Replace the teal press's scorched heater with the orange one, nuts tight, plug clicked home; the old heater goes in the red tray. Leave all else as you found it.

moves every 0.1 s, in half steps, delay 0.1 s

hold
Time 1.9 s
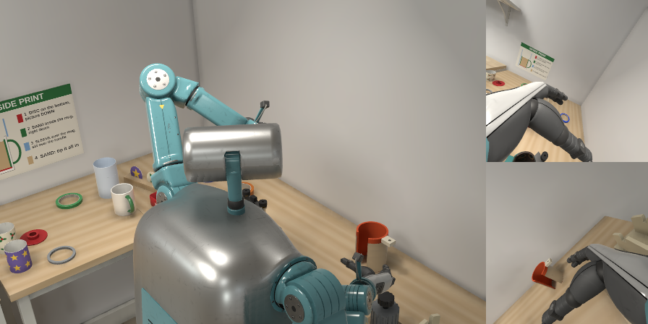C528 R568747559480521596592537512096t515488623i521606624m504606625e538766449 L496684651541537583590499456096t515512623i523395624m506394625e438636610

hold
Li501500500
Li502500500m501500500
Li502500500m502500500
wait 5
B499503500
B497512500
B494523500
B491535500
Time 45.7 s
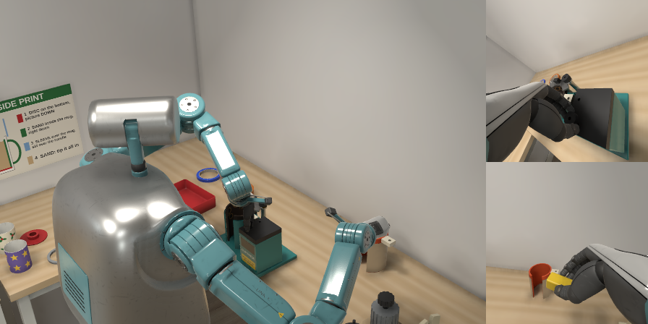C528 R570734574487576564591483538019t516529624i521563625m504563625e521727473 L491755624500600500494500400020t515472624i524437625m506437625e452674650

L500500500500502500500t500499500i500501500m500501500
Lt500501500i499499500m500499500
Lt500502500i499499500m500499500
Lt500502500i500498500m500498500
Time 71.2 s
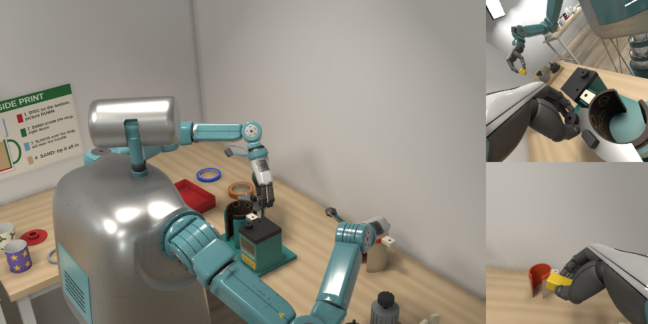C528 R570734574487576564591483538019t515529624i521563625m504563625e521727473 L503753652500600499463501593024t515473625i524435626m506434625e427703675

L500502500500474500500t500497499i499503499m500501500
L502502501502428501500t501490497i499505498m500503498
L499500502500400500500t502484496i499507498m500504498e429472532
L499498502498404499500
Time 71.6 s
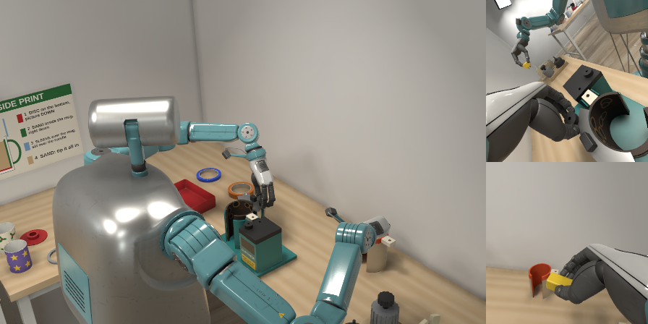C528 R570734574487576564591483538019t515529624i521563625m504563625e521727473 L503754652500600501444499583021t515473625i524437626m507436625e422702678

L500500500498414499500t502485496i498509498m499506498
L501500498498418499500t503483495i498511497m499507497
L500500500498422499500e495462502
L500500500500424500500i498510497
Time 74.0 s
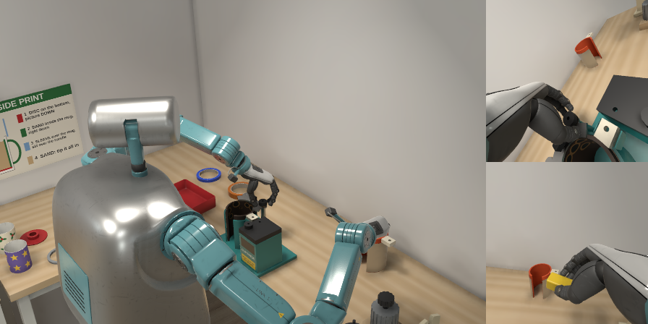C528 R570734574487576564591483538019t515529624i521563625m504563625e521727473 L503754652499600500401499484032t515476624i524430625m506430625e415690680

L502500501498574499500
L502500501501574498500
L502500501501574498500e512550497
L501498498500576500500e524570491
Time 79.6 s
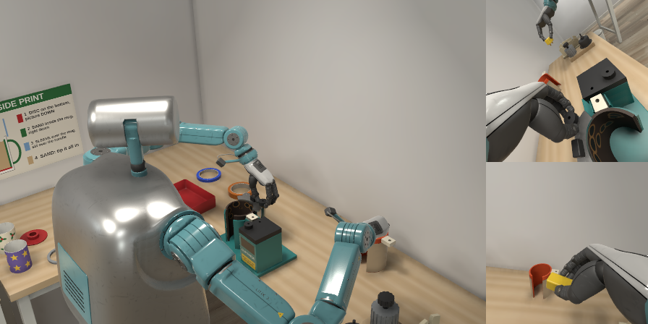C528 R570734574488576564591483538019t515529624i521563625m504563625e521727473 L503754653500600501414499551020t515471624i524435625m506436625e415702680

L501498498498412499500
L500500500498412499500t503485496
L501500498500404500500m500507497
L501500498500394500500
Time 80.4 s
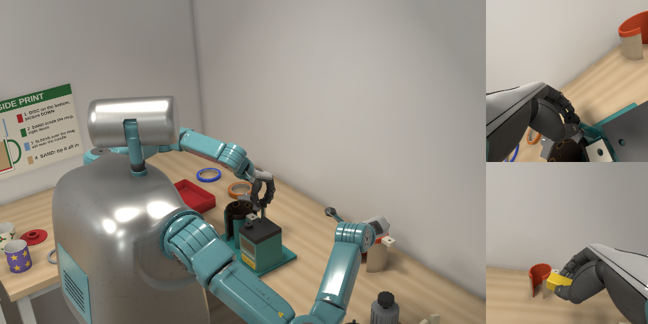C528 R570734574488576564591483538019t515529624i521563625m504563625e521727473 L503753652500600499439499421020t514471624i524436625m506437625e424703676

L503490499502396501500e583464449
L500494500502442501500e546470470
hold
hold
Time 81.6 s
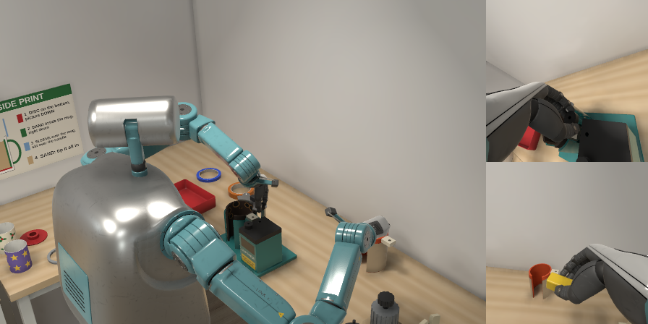C528 R570734574488576564591483538019t515529624i521563625m504563625e521727473 L500747635501600500477501403020t516471624i524436625m506437625e445685663

L486502413499522502500e530496467
L490504428500520500500
L492512444500516500500
L496524465
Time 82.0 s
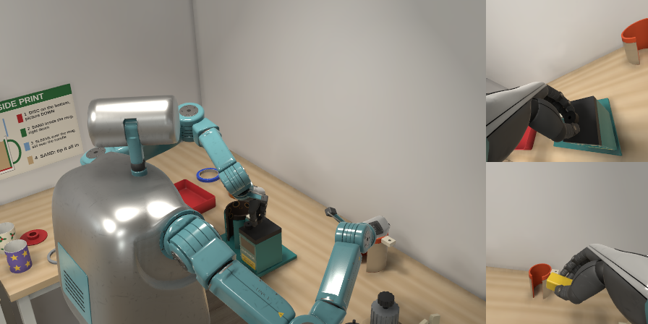C528 R570734574488576564591483538019t515529624i521563625m504563625e521727473 L498748618501600500463501407020t516471624i524436625m506437625e451683656

L498534484
L500532496
L500524500498502499500
L500514500
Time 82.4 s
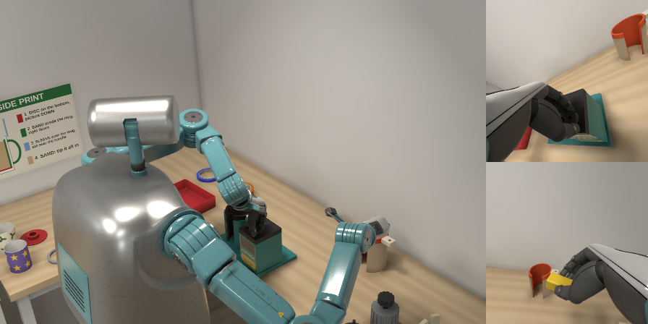C528 R570734574487576564591483538019t515529624i521563625m504563625e521727473 L497754615500600500461500408020t516471624i524436625m506437625e453687653

L499506502500502500500t501489497i499506498m500504499
Lt500496499i500502499m500502499
L500500500500502500500t500501500i500499500m500499500
Lt500501500i500499500m500499500
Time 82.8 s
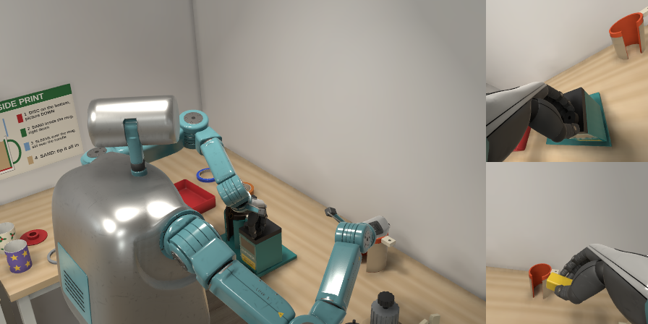C528 R570734574488576564591483538019t515529624i521563625m504563625e521727473 L497755615500600500459500409021t516472624i525435625m507436625e453688653

Lt500502500i500498500m500498500
Lt500502500i500498500m500498500
Lt500504500i500496500m500497500
Lt500502500i500497500m500497500
L500488500i499499500
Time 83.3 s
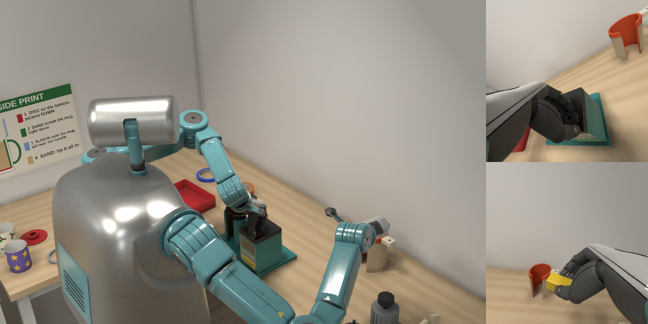C528 R570734574488576564591483538019t515529624i521563625m504563625e521727473 L497755615501600500459500409028t515475624i525432625m507433625e453688653

L499468502
L499460522500506500500
L498466554500518500500
L496480583500526500500e434474565
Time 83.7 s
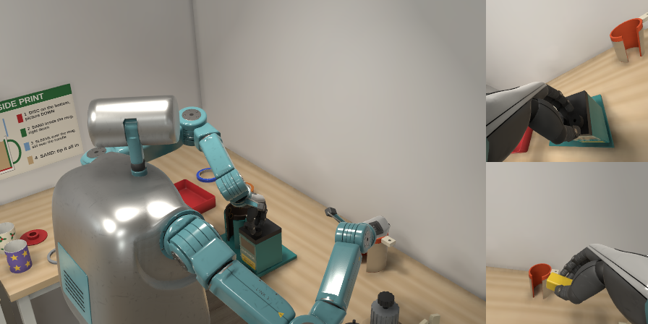C528 R570734574488576564591483538019t515529624i521563625m504563625e521727473 L497750616501600500458500409030t515476624i524431625m507431625e451685655

L496492599500530500500e418478571
L497498601500532500500
L497500601500534500500
L494502598500532500500
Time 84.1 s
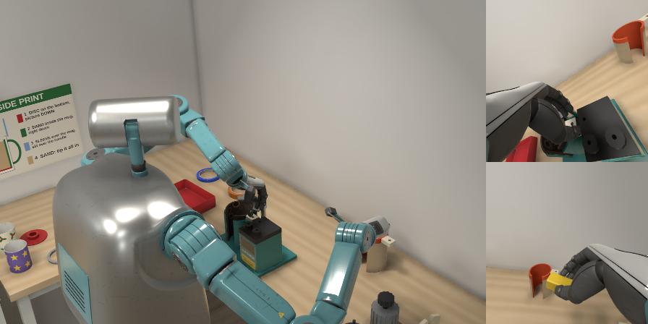C528 R570733574488576564591483538019t515529624i521563625m504563625e521727473 L497748635500600500440500420030t515476624i524431625m507431625e435681670

L495502590500528500500
L497500575502524501500
L499500561502520501500e451500518
L500500546501514498500e465498511
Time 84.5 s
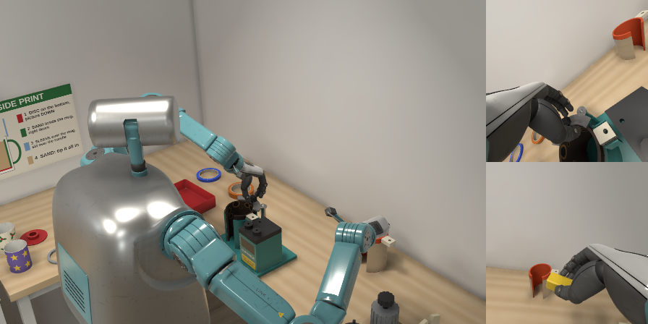C528 R570734574487576564591483538019t515529624i521563625m504563625e521727473 L496748655500600500423500436030t515476624i524431625m507431625e416683679

Rt499515496i499490497m501493497 L498500530501508498500
L499500517500504500500
hold
L500500500
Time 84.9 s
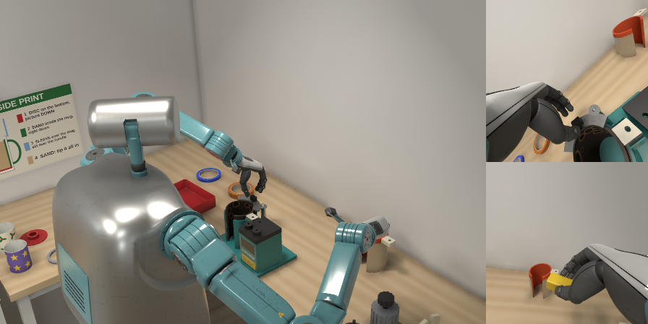C528 R570734574487576564591483538019t514528624i520562625m504563625e521727473 L496748661500600500420500440030t515476624i524431625m507431625e412682680

Rt501516495i500491497
hold
hold
L500516500t500495500i500504500m500505500
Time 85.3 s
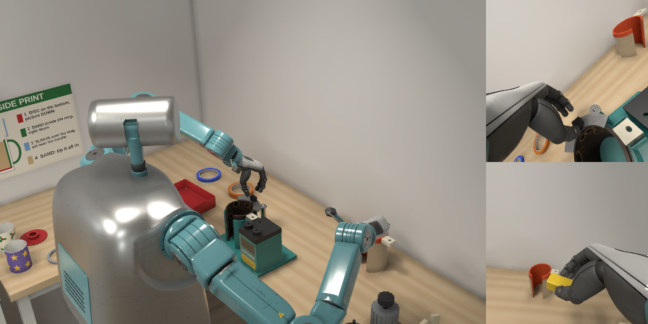C528 R570734574488576564591483538019t514528624i521562625m505563625e521727473 L496748661500600500420500440030t515476624i524431625m507431625e412682680

L500530500
L500530500t500495500i500504500m500505500
L500522500500502500500t500496500i500504500m500505500
Rt502516496 L500512500t500496500i500504500m500505500
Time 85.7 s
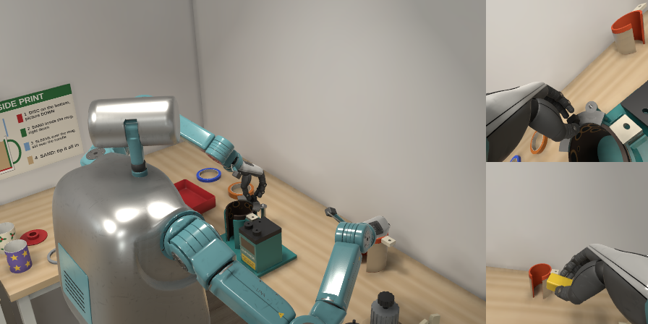C528 R570734574488576564591483538019t514528624i521562625m505562625e521727473 L496753661500600500420500440020t515471624i524435625m507437625e413685681

Lt500496500i500505500m500505500
Lt500496500i500505500m500505500
Lt500498500i500505500m499500500
L500500500t500501500i500505500m500499500
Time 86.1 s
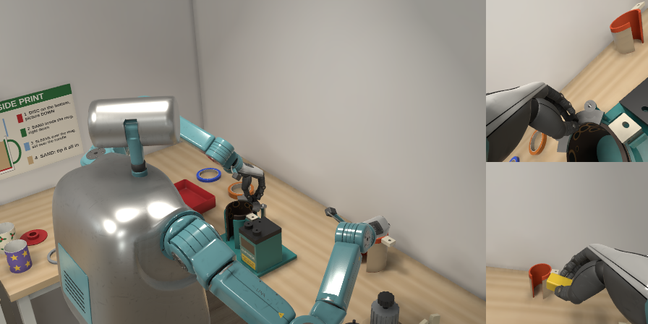C528 R570734574488576564591483538019t515528624i521562625m505562625e521727473 L496754661500600500419500441012t516467625i524441626m507441626e413686681

Lt500494498i500502499m500504498
Lt501488496i499504498m500507497
Rt502517495 Lt501483494i498506497m499509496
Lt501484495m499508497
L500494500
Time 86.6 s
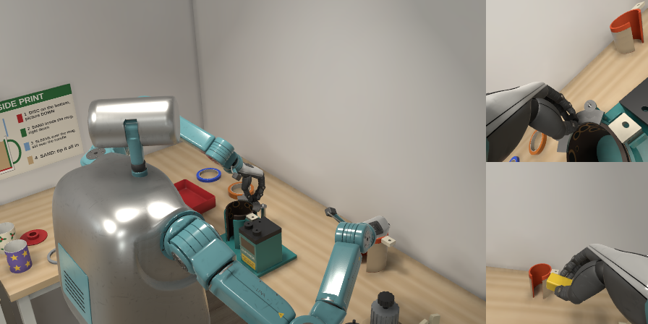C528 R570734574488576564591483538019t515528624i521562625m505562625e521727473 L496754661500600500419500441009t516466624i523442625m506442625e413686681

L500482500i499507498
L501470498
L502462495
L510466476
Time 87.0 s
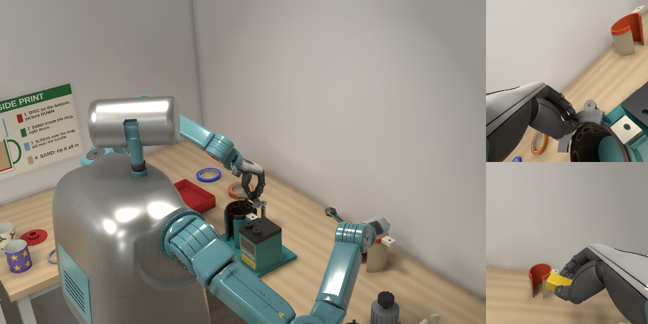C528 R570734574488576564591483538019t515528624i521562625m505562625e521727473 L496750661500600500419500441009t515466624i524441625m506442626e413685681

L522482446e545482483
L531494420e569488473
L536500409e578494467
L537502407e581496459
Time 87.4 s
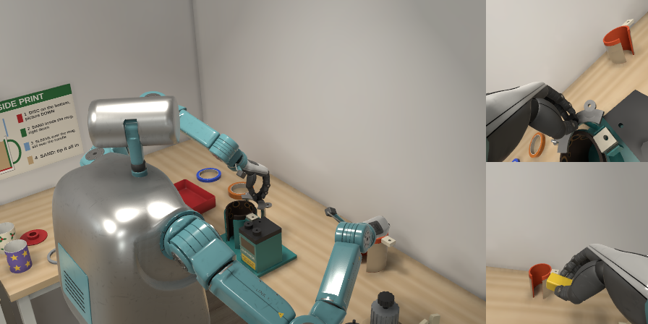C528 R570734574488576564591483538019t515528624i521562625m505562625e521727473 L500747649500600500419500441009t515466624i524441625m506442626e420681678

L535500411
L531502420
L527504433
L519514452
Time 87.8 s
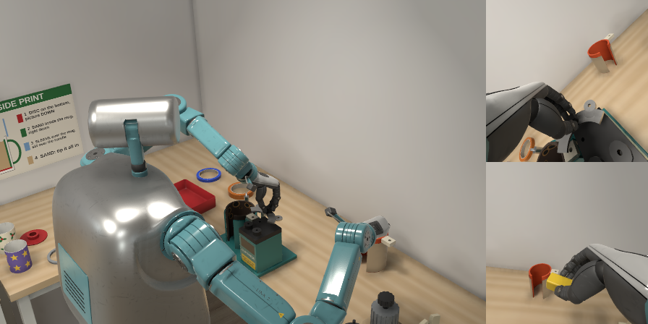C528 R570734574488576564591483538019t515528624i521562625m505562625e521727473 L507747631500600500419500441009t515466624i524441625m506442626e436681669

Rt503517495 L513524471
L506530487
L502528496e510514493
L498520499e503504497
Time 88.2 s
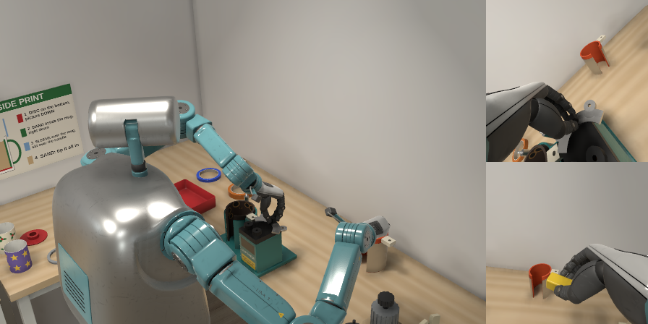C528 R570734574488576564591483538019t516528624i521562625m505562625e521727473 L510752626500600500419500441009t515466624i524441625m506442626e443685664

hold
L500502500500502500500t500493498i499504499m500504498
Lt500499500i500499500m500500501
L500502500500502500500t500501500m500499500
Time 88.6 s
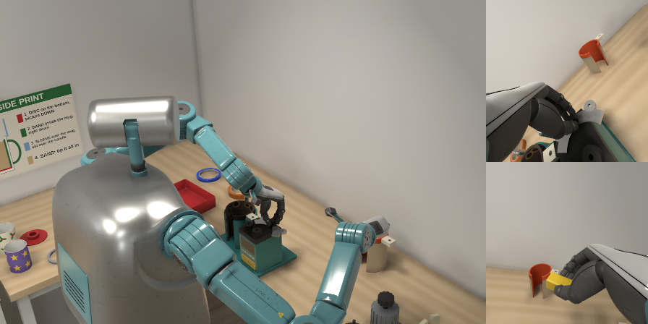C528 R570734574488576564591483538019t516528624i521562625m505562625e521727473 L510754625500600500419500441010t515467624i523441626m506442625e443685664

Lt500501500i500498500m500498500
Lt500502500i500498500m500498500
L499500502t500502500i500497500m500497500
Lt500505500i500494500m500494500
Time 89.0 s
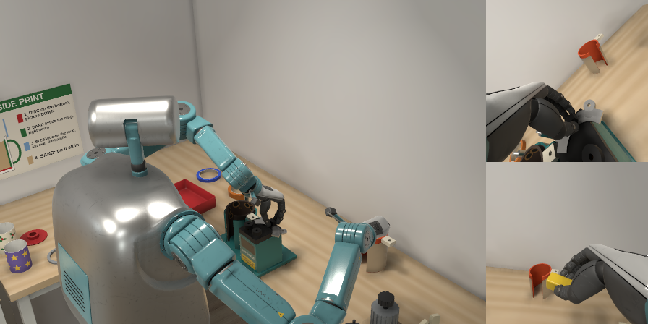C528 R570734574488576564591483538019t516528624i521562625m505562625e521727473 L510754625500600500419500442015t515469624i523439626m506439626e443685664

Lt500503500
Lt500502500i500497500
L500494500t500502500i500498500m500497500
L500474500t500504500i500497500m500496500
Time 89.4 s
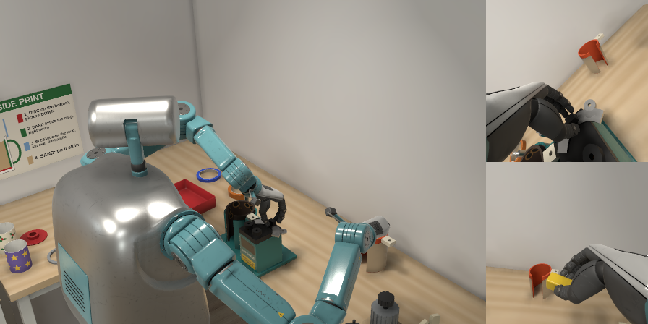C528 R570734574488576564591483538019t516528624i521562625m505562625e521727473 L510754626500600500419500442023t515472624i523434626m506434626e443685664

L494460513m500497499
L481466542498500504500
L466480572496500505500
Rt500517495m500494498 L458494591496498505500e420494552
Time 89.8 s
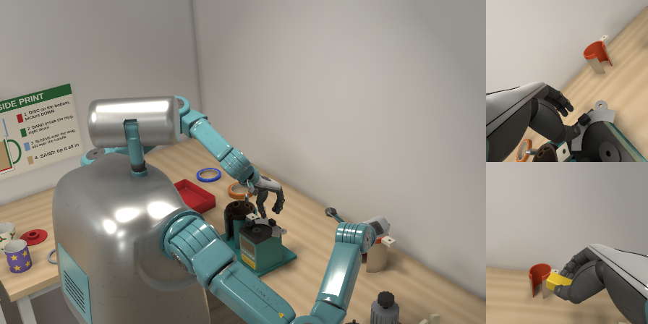C528 R570734574487576564591483538019t516528624i521562625m505562625e521727473 L507748631499600500419499442030t515475624i524431626m506431625e439682667

L456502594497498503500e419494545
L459506589498498505500
L462506582
L468508569498500504500
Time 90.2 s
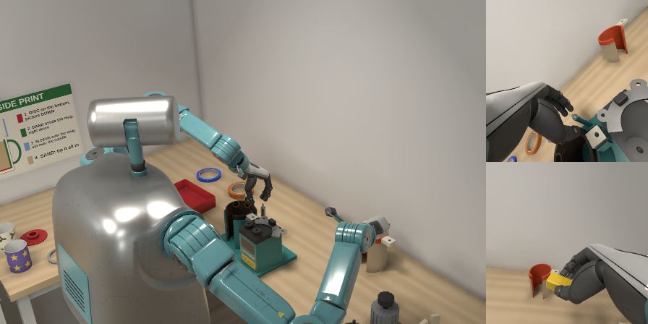C528 R570734574488576564591483538019t515528624i521562625m504562625e521727473 L498748650496600497419495441030t515476624i524431626m506431625e423681677

L475510552498500504500
L484516530
L494518513
L499512502
